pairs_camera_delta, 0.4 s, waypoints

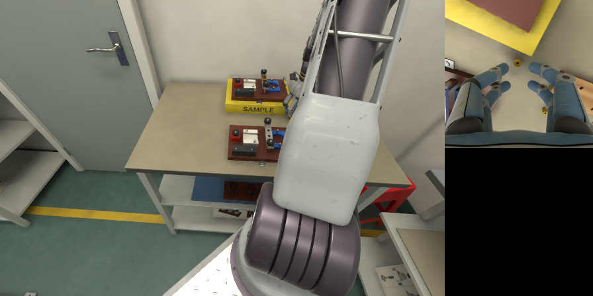R 307 -150 803, 0 67 75, 93 -27 24, 32, tips 18 -24 146, 18 24 146, -18 24 146, -18 -24 146. Base. Camera 543, 0 -67 -74

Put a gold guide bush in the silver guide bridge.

position x=+0 y=+7 z=+7 rotation rx=+0.2 ry=+0.5 rz=+0.6 grip=-6 thumb thumb_x=+0 thumb_y=+4 thumb_z=+0 index index_x=+0 index_y=-4 index_z=+0 middle middle_x=+0 middle_y=-5 middle_z=+0 ring ring_x=+0 ring_y=+4 ring_z=+0 | base forward=+0 left=+0 turn_left=-0.1
